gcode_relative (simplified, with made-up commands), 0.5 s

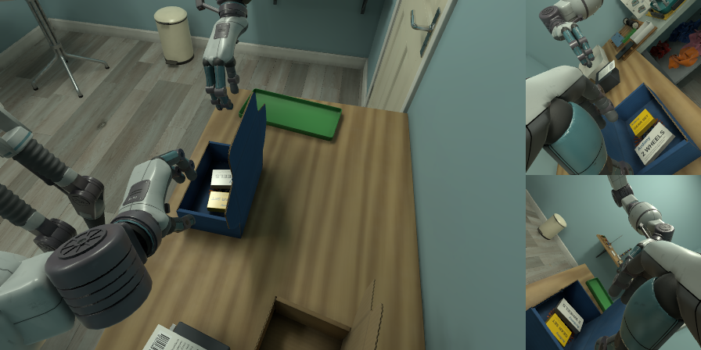R 703 -178 1044, 20 50 -84, -36 84 41, 61, tips 21 18 153, 30 99 154, 6 99 155. L 689 145 1031, 19 -17 -97, 5 98 -17, 62, tips 22 -17 153, 30 -99 155, 6 -99 155. Base. Camera 915 -472 1529, -14 61 -78, 97 22 0

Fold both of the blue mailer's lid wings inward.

T1 G91 G1 X35.8 Y11.0 Z9.7 A-4.1 B-6.9 C15.5 S61.0
T2 G91 G1 X48.0 Y14.3 Z20.4 A-5.8 B-11.1 C-26.9 S61.8
